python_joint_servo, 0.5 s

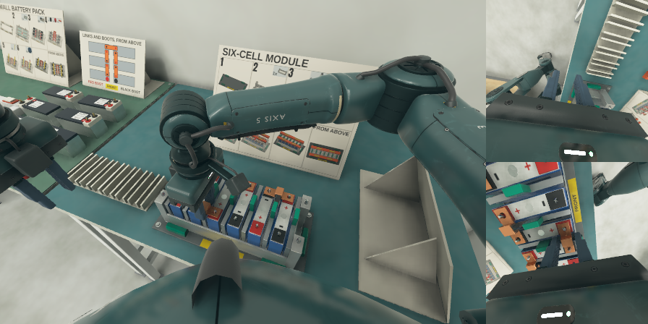R joints 89 8 -93 104 -91 87 32, 345 51 111, -1 1 -100, -90 44 2, 30. L joints 121 73 -114 126 -80 89 -64, 350 299 179, 0 -1 -100, 90 -43 0, 29. Torso joints 403. Base. Head -5 47. Camera 108 -7 491, 68 -6 -73, -8 -100 0
right.servo_j([1.554, 0.134, -1.617, 1.810, -1.585, 1.519, 0.557])
right.gripper.move(0.030)
left.servo_j([2.113, 1.280, -1.995, 2.201, -1.389, 1.557, -1.124])
left.gripper.move(0.029)
torso.move(0.403)
base.move(0.000, 0.000, 0.000)
head.move(-0.082, 0.824)

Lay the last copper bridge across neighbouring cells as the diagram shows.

right.servo_j([1.599, 0.162, -1.572, 1.832, -1.539, 1.557, 0.576])
right.gripper.move(0.038)
